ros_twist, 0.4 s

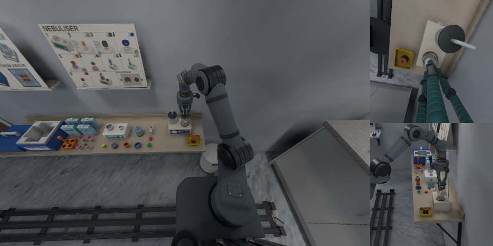R 601 149 171, 0 0 -100, 49 87 0, 28. Camera 15 167 840, 61 -2 -79, -3 -100 0

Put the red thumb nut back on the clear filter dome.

twist: {linear: {x: 0.000, y: -0.002, z: -0.021}, angular: {x: 0.00, y: 0.00, z: 0.00}}
gripper: {position: 0.021}
